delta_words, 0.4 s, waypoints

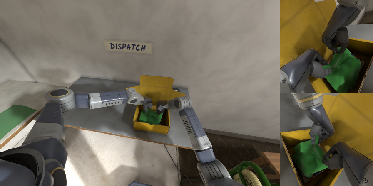R 132 574 428, -11 99 -4, -35 0 94, 0, tips 16 42 124, 16 57 125, 7 45 63, -10 43 56, -22 42 51. L 55 577 453, 8 100 -6, -63 1 -77, 0, tips 16 -33 125, 17 -49 125, 7 -44 66, -10 -42 59, -21 -41 53. Base. Head 10 42. Camera 686, 0 67 74, 100 0 0

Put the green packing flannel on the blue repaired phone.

R left 2 up 1 near 8 tipnear 6 tipleft 1t500512496i502489496m500500500r500500500l500500500 L left 2 near 8 tipnear 6 tipleft 1t499489497i501507497m500500500l500500500 B500500500
